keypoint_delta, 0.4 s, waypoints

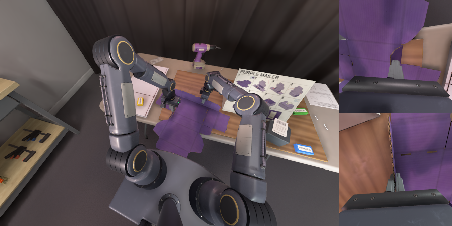R 250 703 534, -1 100 -3, -46 -3 -89, 2. L 20 675 443, 15 99 -7, -87 16 46, 0. Base. Camera 761, 0 85 53, 100 0 0

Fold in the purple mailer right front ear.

R499504499499500497503500505 L501456548478501515477504498
